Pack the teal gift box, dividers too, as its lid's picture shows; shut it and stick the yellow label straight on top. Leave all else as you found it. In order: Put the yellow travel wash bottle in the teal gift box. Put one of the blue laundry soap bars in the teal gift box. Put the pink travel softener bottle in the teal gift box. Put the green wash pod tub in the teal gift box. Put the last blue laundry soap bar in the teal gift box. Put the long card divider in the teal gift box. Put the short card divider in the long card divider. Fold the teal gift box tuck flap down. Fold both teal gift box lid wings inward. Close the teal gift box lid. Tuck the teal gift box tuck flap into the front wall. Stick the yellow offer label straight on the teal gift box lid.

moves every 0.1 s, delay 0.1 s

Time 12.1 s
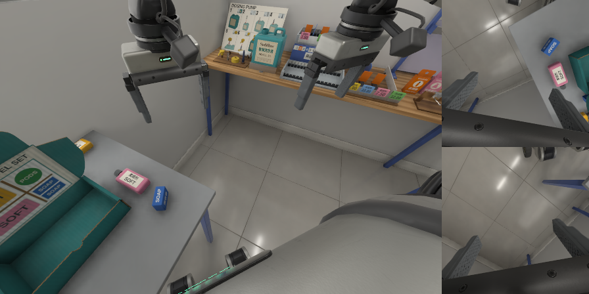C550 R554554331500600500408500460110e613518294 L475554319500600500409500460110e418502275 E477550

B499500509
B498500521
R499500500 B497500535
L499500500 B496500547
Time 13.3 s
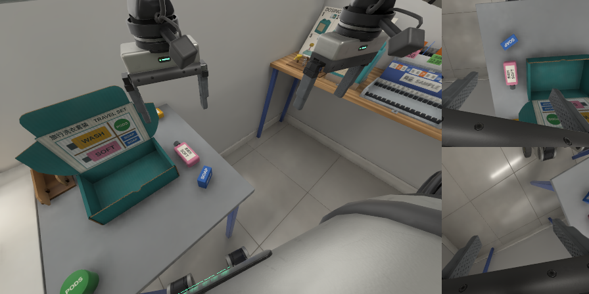C550 R554554331500600500408500460110e613518294 L475554319500600500409500460110e418502274 E477550

B496500550
B497500539
R501499500 L501500500 B498500526
B499500513
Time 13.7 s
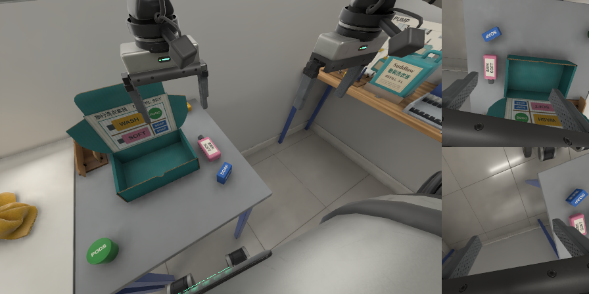C550 R554554331500600500408500460110e613518294 L475554319500600500409500460110e418502274 E477550

R502500500 B500500507
L501500501 B501500512
B501500524
R498500500 L499500500 B502500536
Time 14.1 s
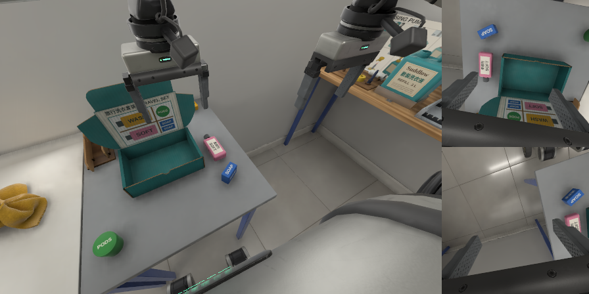C550 R554553331500600500408500460110e612519295 L475554319500600500408500460110e417502274 E477550

B502500547
L499500500 B502500556
L499500500 B503500563
R499500500 B504500569
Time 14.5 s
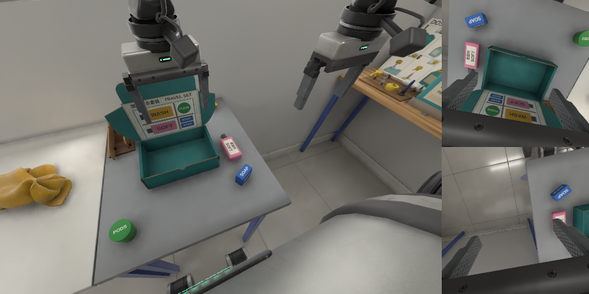C550 R554554331500600500408500460110e611518297 L475554319500600500409500460110e417502273 E477550

R499500501 L499500500 B504500574
B503500577
B503500577
B503501576
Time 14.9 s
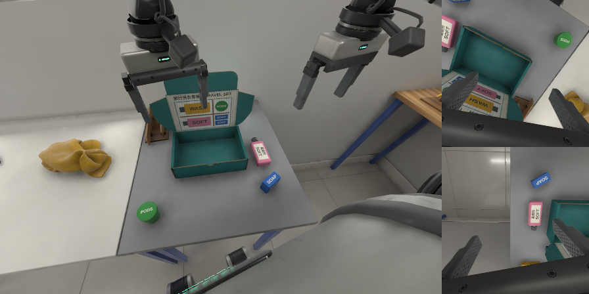C550 R554554331500600500408500460110e613518294 L474554319500600500409500460110e418502274 E477550

B504501573
B504500568
B503500562
B502500554
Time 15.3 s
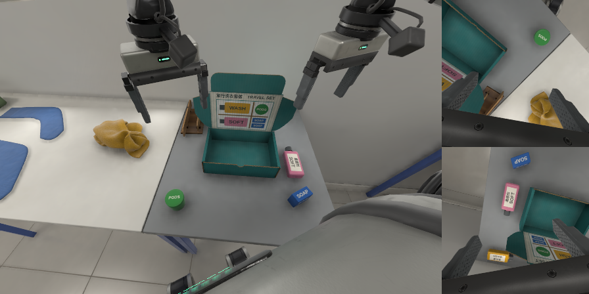C550 R554553331500600500408500460110e611518297 L475554319500600500409500460110e417502272 E477550

B502500544
L501500500 B502500533
R501500500 B501500522
B500500511
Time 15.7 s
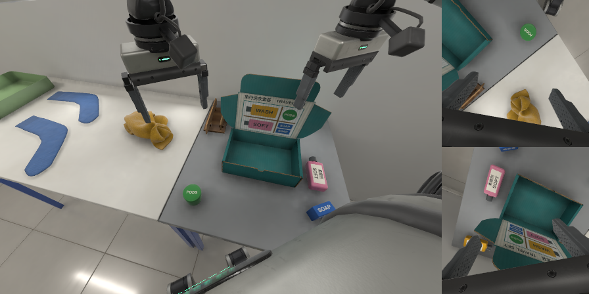C550 R554553331500600500408500460110e613518294 L475554319500600500408500460110e418502274 E477550

R502500499 L501500500
hold
hold
hold
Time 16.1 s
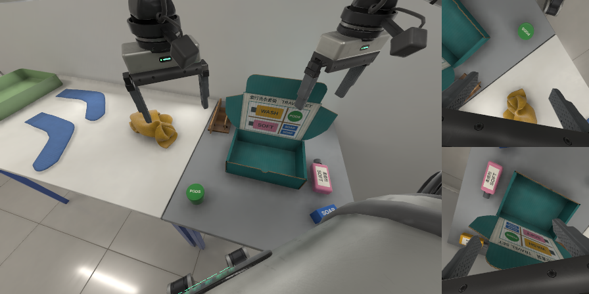C550 R554554331500600500408500460110e613519294 L475554319500600500408500460110e418502275 E477550

R505493511500509501500
R510486522499518501500
R513484529498524502500
R514486533497527503500
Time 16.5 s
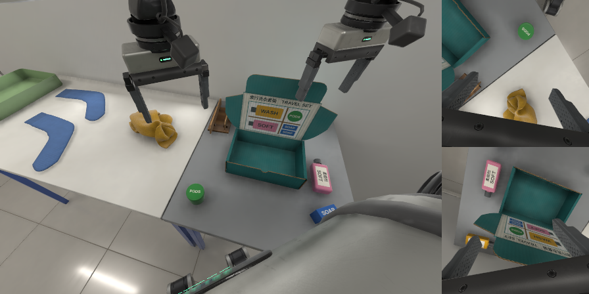C550 R557550337498600499403498476110e612516296 L475554319500600500409500460110e418502275 E477550

R514491534496529504500
R513497532496530504492
R513506530496530504500
R512513528496529503494
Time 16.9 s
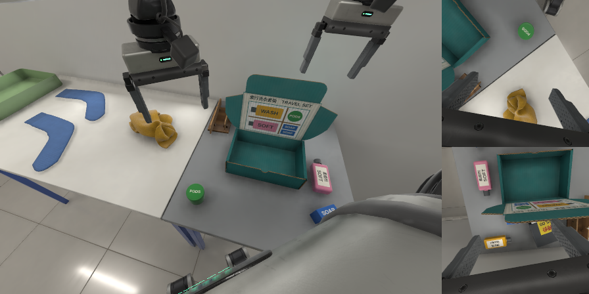C550 R563547351491599495403492521102e608512299 L475554319500600500409500460110e418502275 E477550

R512520526496529502500
R513525524496530501494e496507508
R515531522496530499500e496510509
R516535521496530498493e496510508
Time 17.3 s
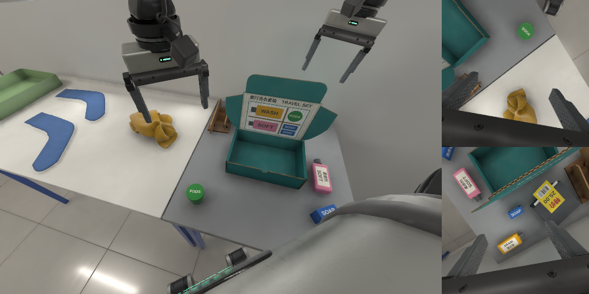C550 R567554362486599493418492557090e607513302 L475554319500600500409500460110e418502275 E477550

R517537521497529497500
R519539520497529496494
R521542520498530495500
R523543519499530495497
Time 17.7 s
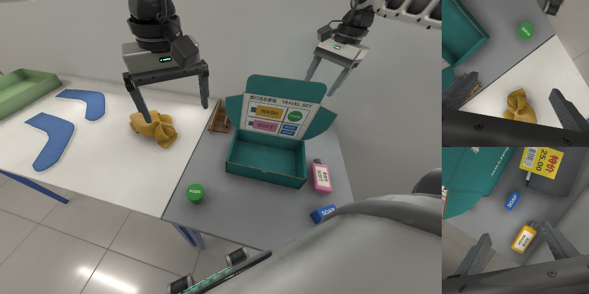C550 R575571371487599493452500587077e604516306 L475554319500600500409500460110e418502275 E477550

R525543519500528494500e492516511
R527543519501527493500
R527541517502524494500
R524537514503520494500
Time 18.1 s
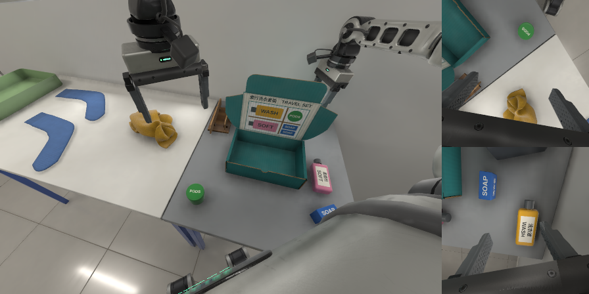C550 R585590379494600496494503600074e599522311 L475554319500600500409500460110e418502275 E477550

R517533510502515496500
R509527506501509498500
R504515503501504499500
hold
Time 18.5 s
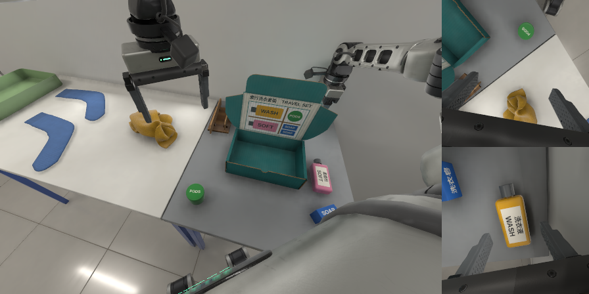C550 R593604384499600499518501598074e595528315 L475554319500600500409500460110e418502275 E477550

hold
hold
R500511497
R500522495500501500500
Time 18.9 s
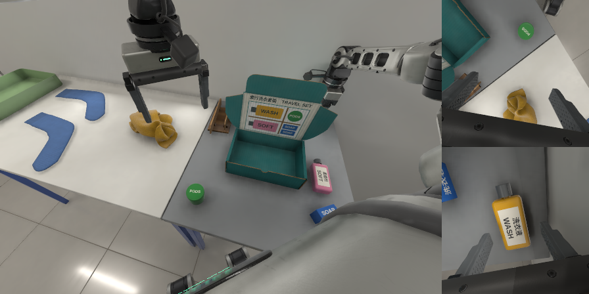C550 R593606384500600500518500598074e595529316 L475554319500600500409500460110e418502275 E477550

R500524496
R499520499
R499512500
hold
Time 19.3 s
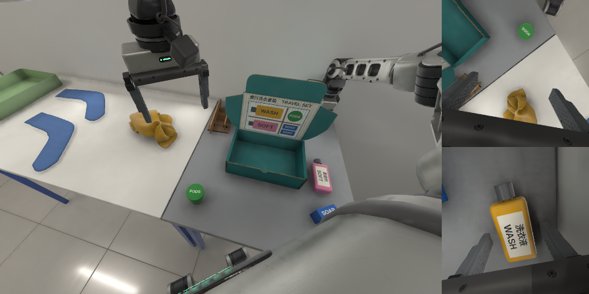C550 R593615383500600500519500598074e593532316 L475554319500600500409500460110e418502275 E477550

hold
R500499500500500500473
hold
hold
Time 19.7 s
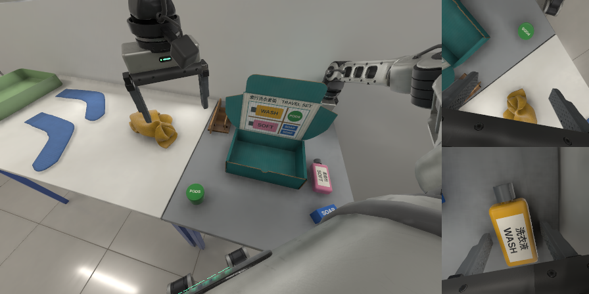C550 R593615383500600500519500598062e593532316 L475554319500600500409500460110e418502275 E477550

hold
hold
R500500500500500500497
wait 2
R500481500
R499462499501500500500
R497450497
